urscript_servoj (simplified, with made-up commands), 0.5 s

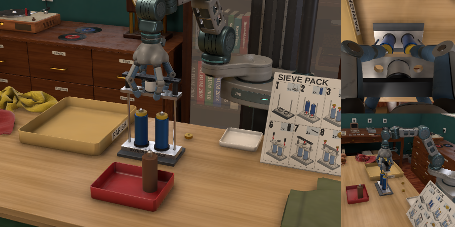R joints 43 -41 26 77 0 76 -58, 617 -131 226, 1 0 -100, 56 83 1, 69, tips 0 -43 156, 43 0 157, 0 44 157, -44 0 157. Torso joints 588. Base. Camera 1859 668 777, -79 -46 -39, -51 86 1
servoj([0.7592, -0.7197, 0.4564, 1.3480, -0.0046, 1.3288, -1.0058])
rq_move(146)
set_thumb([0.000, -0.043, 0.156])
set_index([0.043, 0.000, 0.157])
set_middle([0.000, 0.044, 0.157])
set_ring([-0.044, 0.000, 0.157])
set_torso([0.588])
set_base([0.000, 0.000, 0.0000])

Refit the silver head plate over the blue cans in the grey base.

servoj([0.7626, -0.7250, 0.4569, 1.3613, -0.0043, 1.3134, -1.0042])
rq_move(169)
set_thumb([0.000, -0.014, 0.145])
set_index([-0.001, 0.000, 0.136])
set_middle([0.000, 0.000, 0.135])
set_ring([0.001, 0.000, 0.135])
set_base([0.000, 0.000, 0.0003])
